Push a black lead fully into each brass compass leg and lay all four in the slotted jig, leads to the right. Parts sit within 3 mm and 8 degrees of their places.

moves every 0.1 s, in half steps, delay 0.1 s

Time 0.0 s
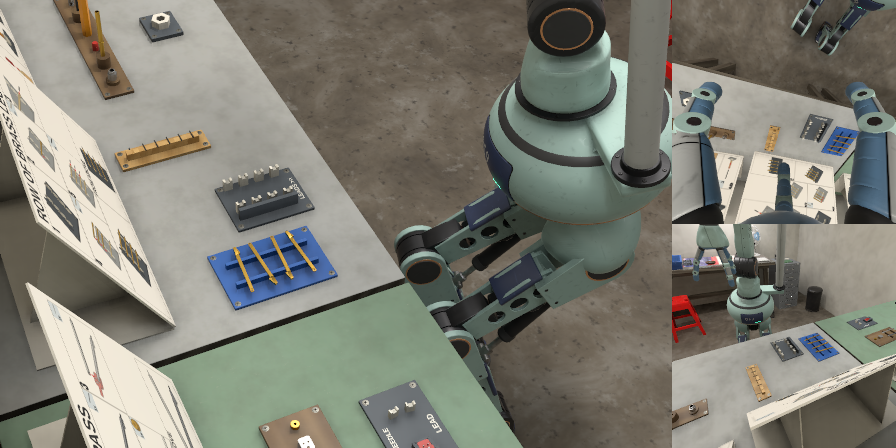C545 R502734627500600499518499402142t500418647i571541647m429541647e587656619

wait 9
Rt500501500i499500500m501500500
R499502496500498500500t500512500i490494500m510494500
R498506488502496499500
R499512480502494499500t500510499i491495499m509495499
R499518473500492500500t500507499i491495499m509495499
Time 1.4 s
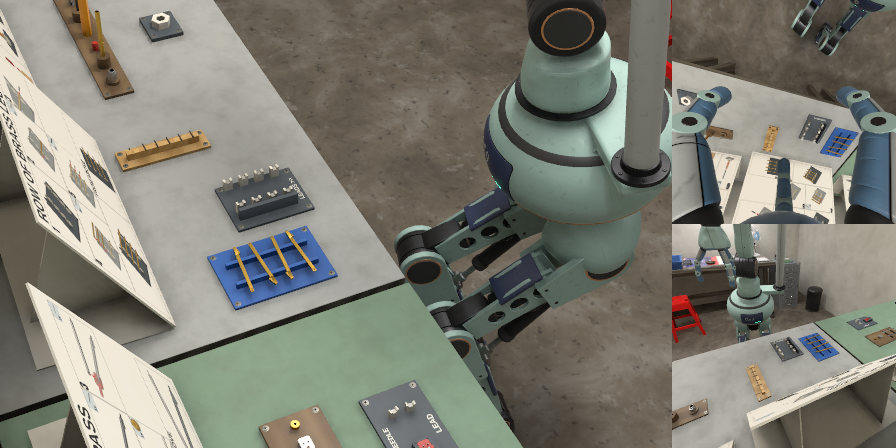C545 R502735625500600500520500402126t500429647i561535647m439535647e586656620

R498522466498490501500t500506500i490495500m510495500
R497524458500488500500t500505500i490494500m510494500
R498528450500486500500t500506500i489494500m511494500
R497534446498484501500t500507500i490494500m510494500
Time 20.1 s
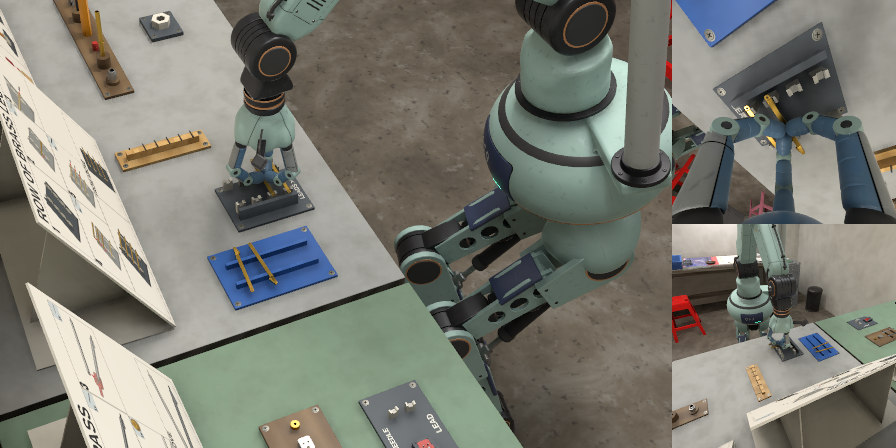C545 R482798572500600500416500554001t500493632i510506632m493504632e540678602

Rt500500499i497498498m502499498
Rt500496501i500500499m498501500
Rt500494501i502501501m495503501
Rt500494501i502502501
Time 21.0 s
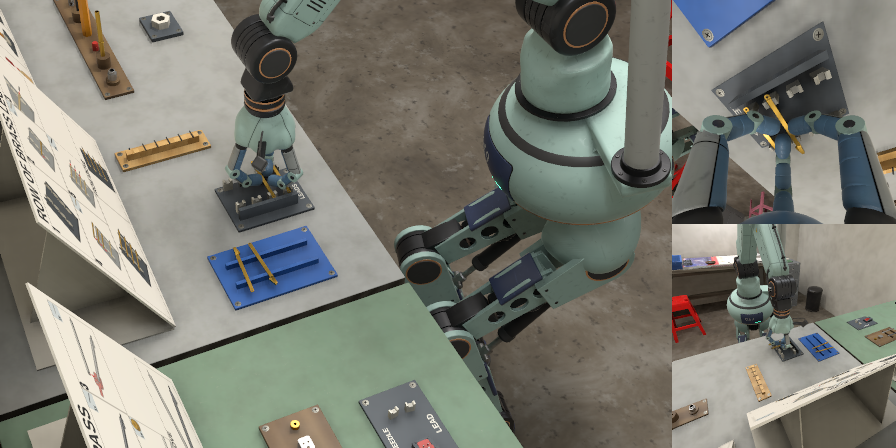C545 R482799572500600500416500554011t500486632i512507633m488506631e540678601

hold
R498496501m499504502
R499490498
R500484490m500503502
R499480480t500497500i502501500m498504501
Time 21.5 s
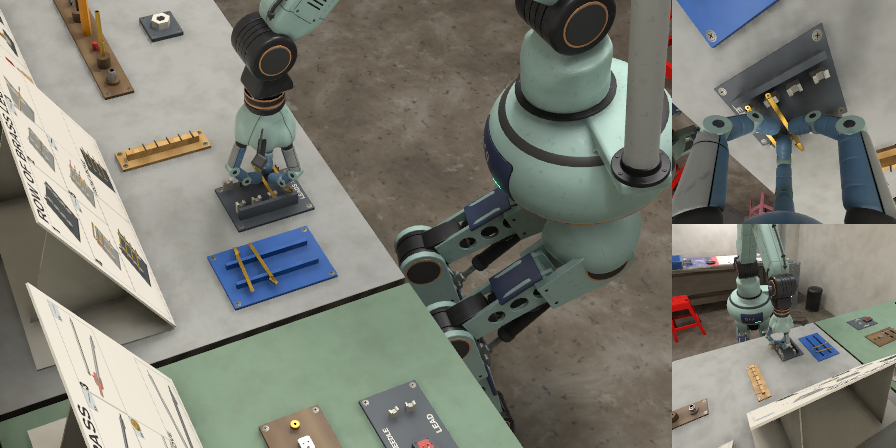C545 R482797572500600500416500554013t500486632i512507633m487509633e540678602

R502482462m499500499
R502486442i502501500m499498499
R501494422
R502500408
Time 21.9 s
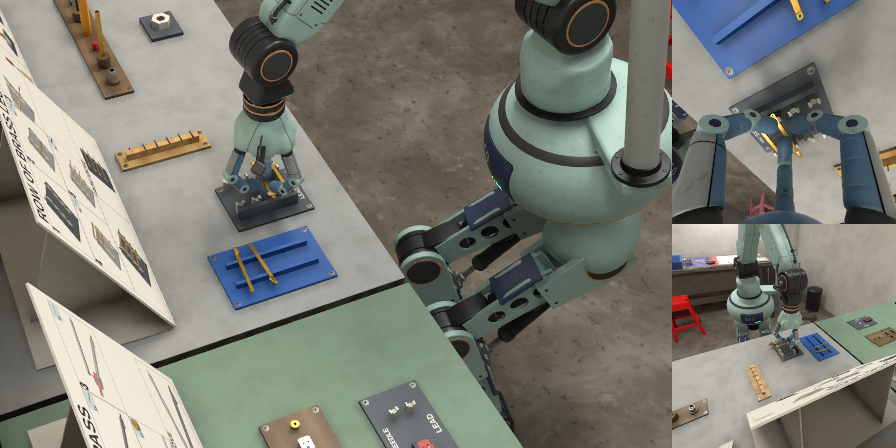C545 R482794562500600500416500554017t500484632i514508633m485509633e541678599

R503504402500498500500
R501504403
R502504413
R502504426
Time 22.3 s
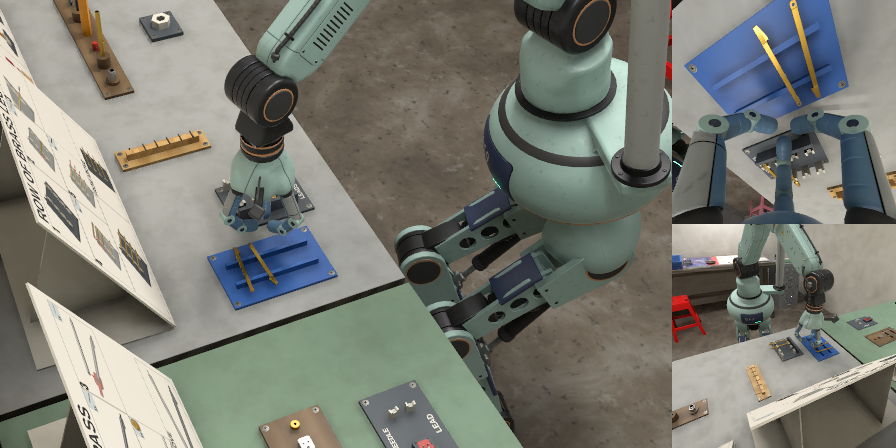C545 R483794541500600501415500553017t500483632i514508633m485508633e539684589

R503502446498498501500
R501500466
R500500484
hold
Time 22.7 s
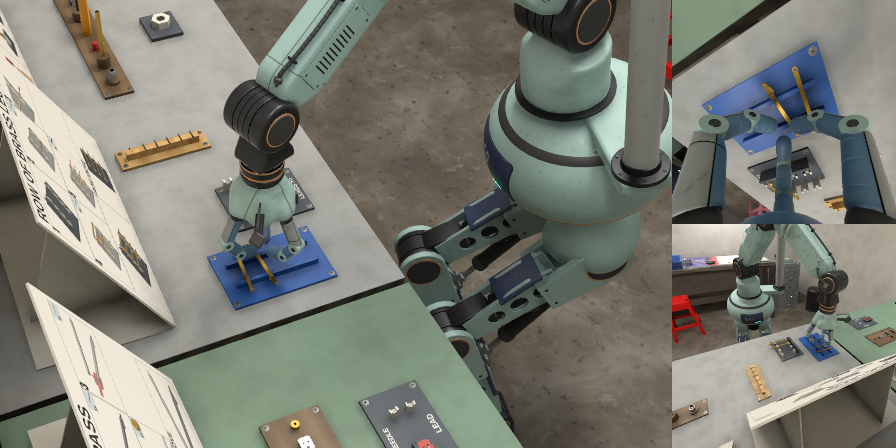C545 R483794531500600500415500552017t500483632i514508633m485508633e538689582

hold
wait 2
R500506500
R502512499
R503516500
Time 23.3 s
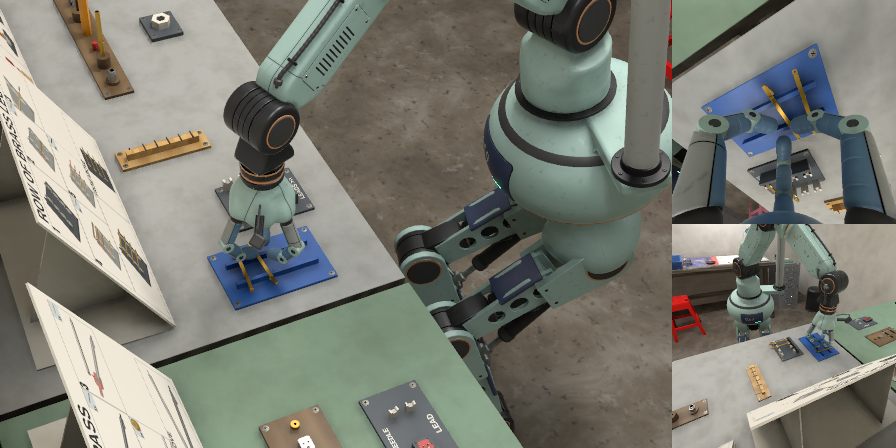C545 R483795531500600500415500552017t500483632i514508633m485508633e538689582

R501520502
R501520502
R500518500
R500512500
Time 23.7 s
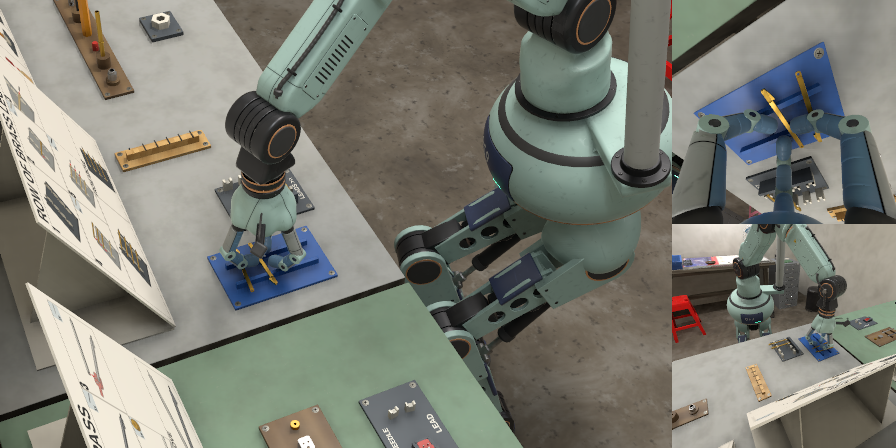C545 R484799531500600500415500553017t500483632i514508633m485508633e537690581

R500506500
R500506500
Rt500505500i496497500m503498501
hold
Rt500505500i496497500
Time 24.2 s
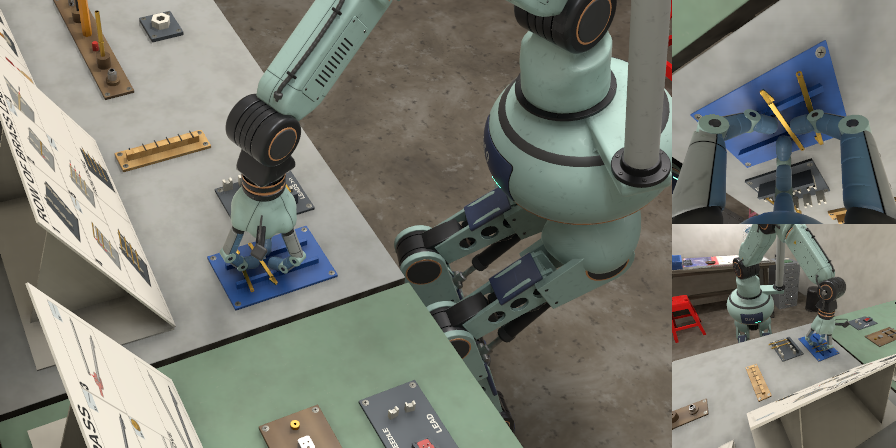C545 R484800531500600500415500553015t500484632i513508633m487507631e537691581

Rt500504500i495497500m503499502
Rt500504500i499500500m503499502
Rt500505500
Rt500505500m504498501
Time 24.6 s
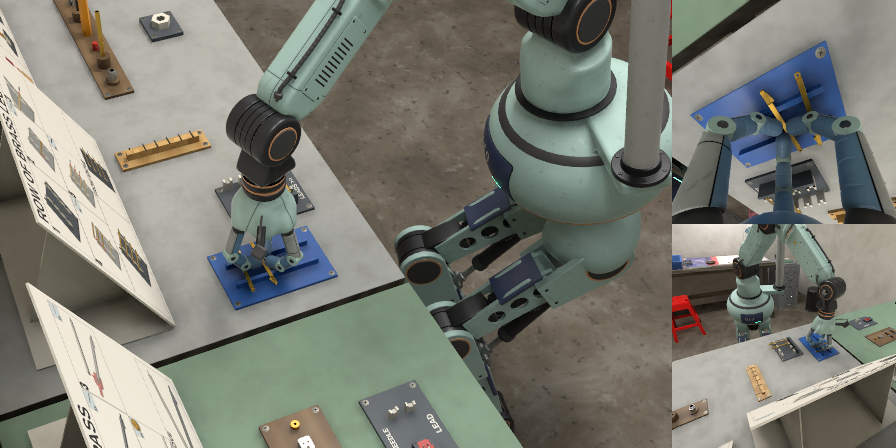C545 R484800531500600500415500553005t500490633i510506634m491505632e537691581

Rt500505500
Rm504498501
Rt500501499i498498499m501500500
Rt500503497i495496496m503498497
R499506498t500504496i494496495m504498496
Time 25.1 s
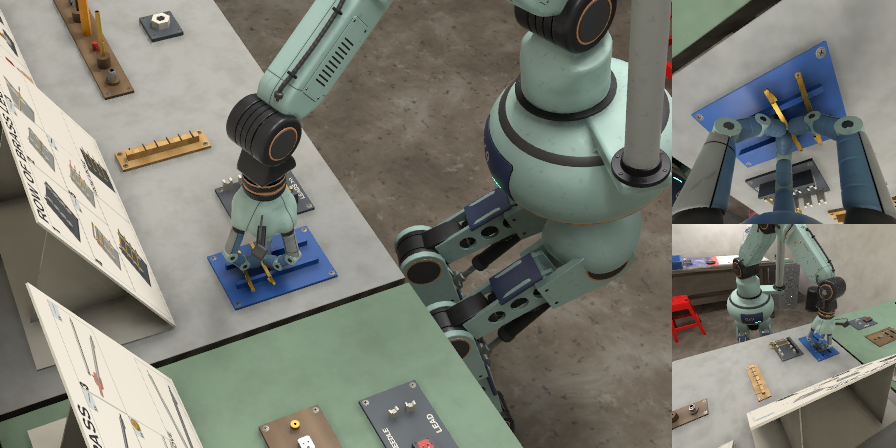C545 R484800531500600500415500553002t500494634i511507634m493504633e537691581

Ri494496496
hold
Rm504498498
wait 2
R500502500
R500498500
R500488500
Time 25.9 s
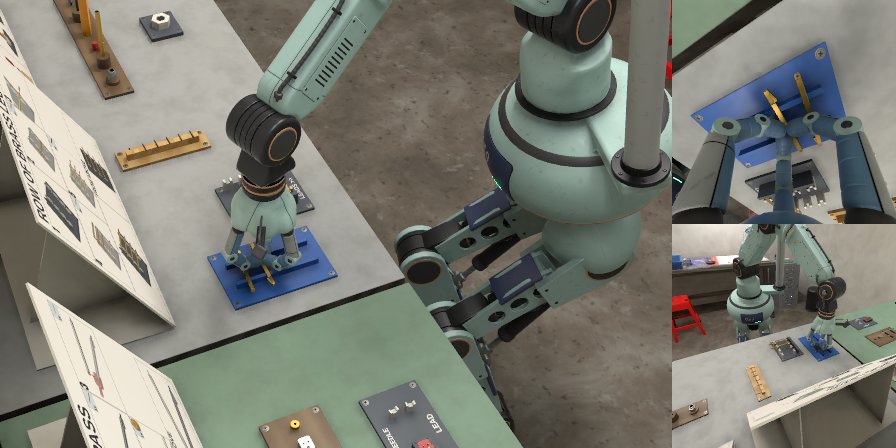C545 R484800531500600500415500553001t500494632i509506632m493504632e537691581

R498478501500496500500
R499474506500484500500
R497476513502472499500
R495480519502454499500
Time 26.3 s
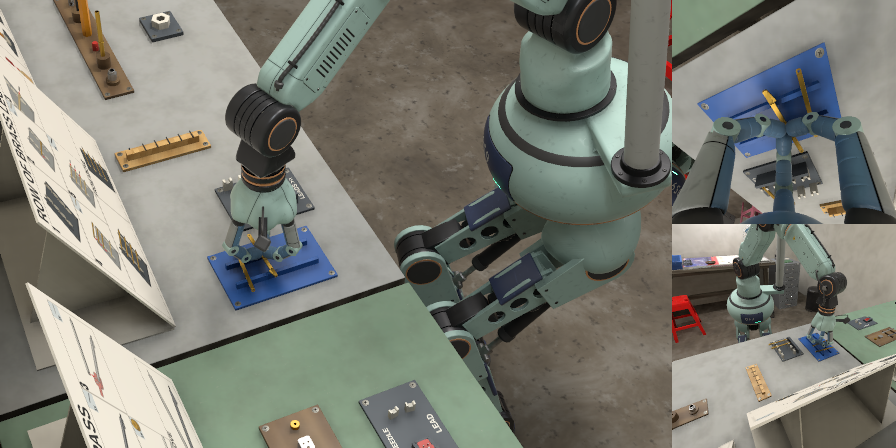C545 R484796532500600500411500545001t500494632i509506632m493504632e538689582

R493486526500436500500
R492494532500424500500
R492498535502418499500
R493500536502414499500
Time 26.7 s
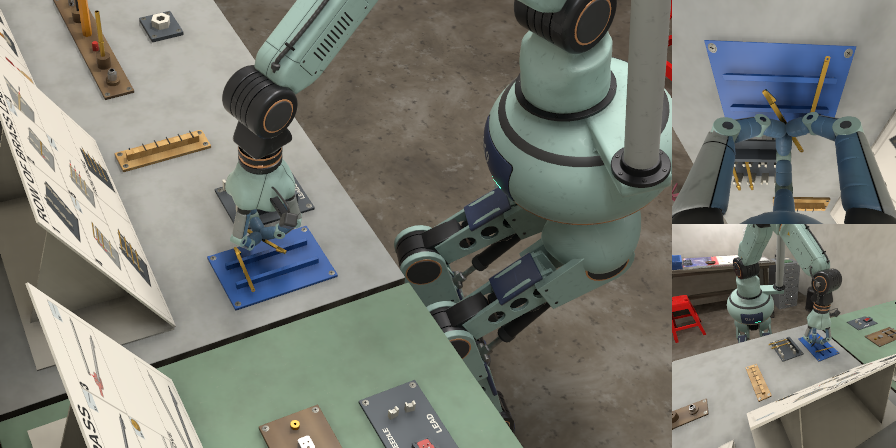C545 R482793538500600500400500497001t500494632i509506632m493504632e539686585

R493502536500414497500
R491500536500414500500
R491500536500414500500
R493498536502412499500
